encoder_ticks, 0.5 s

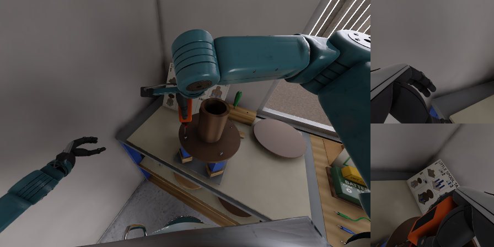R joints 105 21 -85 120 64 -101 100, 430 -35 347, 3 1 -100, 100 -9 3, 35, tips 14 21 124, 24 71 125, 4 72 125. L joints -19 56 -1 121 5 -31 118, 456 344 156, 58 -58 -57, -71 -71 0, 57, tips 15 -11 124, 21 -83 125, 4 -83 125. Torso joints 366. Base. Head -6 48. Camera 126 -8 621, 66 -7 -74, -10 -99 0
3239,2285,1083,3408,2778,902,3185,35,14,21,124,24,71,125,4,72,125,1827,2691,2035,3428,2102,1691,3396,57,15,-11,124,21,-83,125,4,-83,125,366,0,0,2048,1982,2596

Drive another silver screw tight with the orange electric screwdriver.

3231,2283,1074,3409,2772,898,3197,20,22,64,106,21,43,115,5,55,119,1829,2692,2034,3428,2104,1690,3396,57,16,-10,124,21,-82,125,4,-83,125,366,0,0,2048,1984,2596
